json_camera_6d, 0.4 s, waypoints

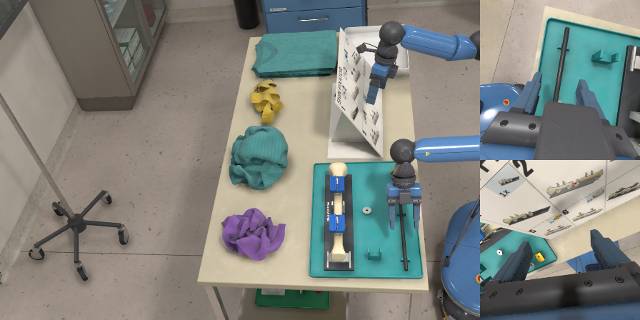R 455 -226 1912, -5 73 68, 49 -58 66, 94. L 490 192 1708, 8 97 24, -98 3 20, 58. Base. Camera 1504, -17 -68 -71
{"right": {"position": [0.455, -0.226, 1.912], "rotation": [-0.872, -0.365, 0.326, 0.486, -0.576, 0.657], "gripper": 0.094}, "left": {"position": [0.490, 0.192, 1.708], "rotation": [-0.187, 0.251, -0.950, -0.979, 0.031, 0.201], "gripper": 0.058}, "base": [0.000, 0.000, 0.000]}

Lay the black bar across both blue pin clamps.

{"right": {"position": [0.455, -0.226, 1.912], "rotation": [-0.872, -0.365, 0.326, 0.486, -0.575, 0.658], "gripper": 0.094}, "left": {"position": [0.497, 0.224, 1.741], "rotation": [-0.188, 0.251, -0.950, -0.979, 0.031, 0.202], "gripper": 0.031}, "base": [0.000, 0.000, 0.000]}
